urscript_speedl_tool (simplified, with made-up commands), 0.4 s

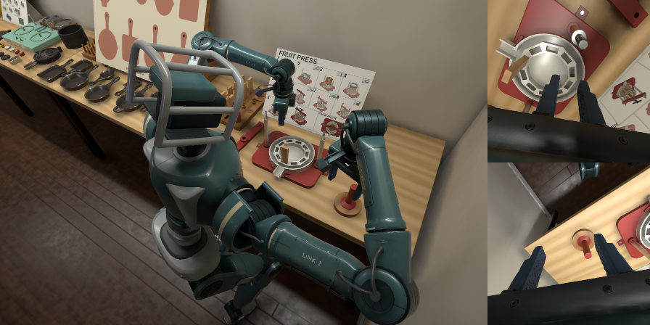R 208 603 408, 0 100 1, -60 -1 80, 69. L 87 722 802, 0 100 0, 24 0 97, 26. Base. Camera 896, -6 77 64, 100 8 0

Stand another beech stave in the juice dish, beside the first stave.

right: speedl(in_tool([0.000, 0.000, 0.000, 0.00, 0.00, 0.00]), a=5)
right: rq_move(96)
left: speedl(in_tool([0.133, 0.220, -0.013, -0.01, 0.00, -0.93]), a=5)
left: rq_move(195)
set_base([0.000, 0.000, 0.000])
